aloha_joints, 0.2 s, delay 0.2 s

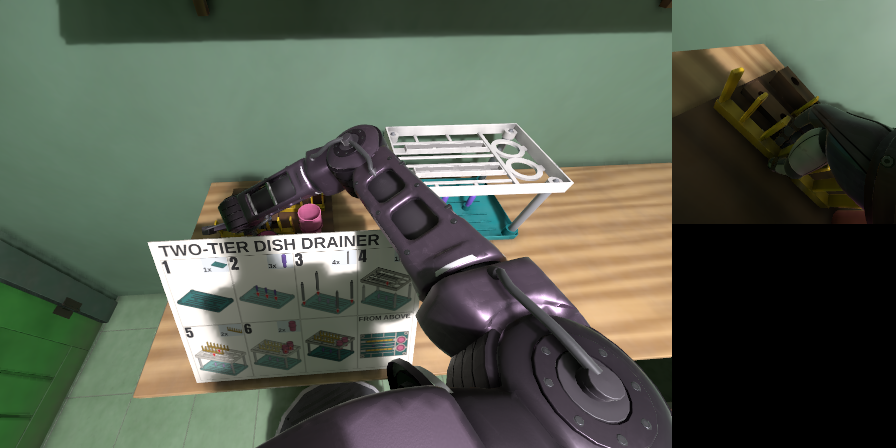R joints 87 12 -119 81 -130 64 -74, 581 -12 25, 0 0 -100, 96 -27 0, 14, tips 12 21 105, 18 50 105, 4 47 106, -11 46 102, -23 46 92. Torso joints 711. Base. Camera 120 -34 565, 56 -27 -78, -43 -90 0
[1.523, 0.203, -2.082, 1.412, -2.267, 1.110, -1.299, 0.18, 0.012, 0.021, 0.105, 0.018, 0.050, 0.105, 0.004, 0.047, 0.106, -0.011, 0.046, 0.102, -0.023, 0.046, 0.092, 0.711, 0.000, 0.000, 0.000]

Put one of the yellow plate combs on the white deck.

[1.523, 0.198, -2.083, 1.403, -2.258, 1.112, -1.309, 0.00, 0.014, 0.038, 0.100, 0.017, 0.043, 0.103, 0.003, 0.045, 0.104, -0.010, 0.044, 0.102, -0.024, 0.045, 0.091, 0.711, 0.000, 0.000, 0.000]
